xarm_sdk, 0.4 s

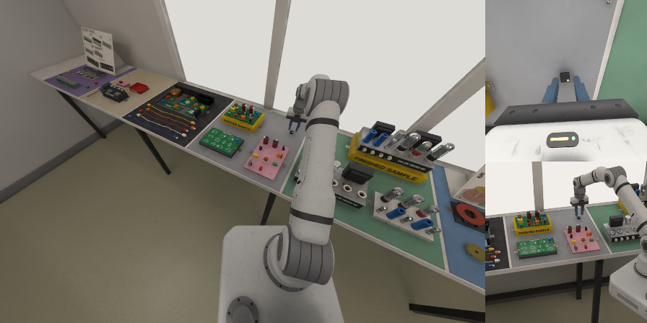R 725 -148 42, 0 -1 -100, -37 -93 1, 29. Base. Head 0 53. Camera -2 150 682, 60 0 -80, 0 -100 0
arm.set_servo_cartesian([725.2, -147.6, 42.1, 179.6, -0.2, -21.7])
arm.set_gripper_position(228)
base.move(0.0, 0.0, 0.0)
head.move(0.0, 53.0)

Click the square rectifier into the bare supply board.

arm.set_servo_cartesian([725.3, -145.2, 21.5, 180.0, 0.1, -21.7])
arm.set_gripper_position(4)
base.move(0.1, 0.0, 0.0)
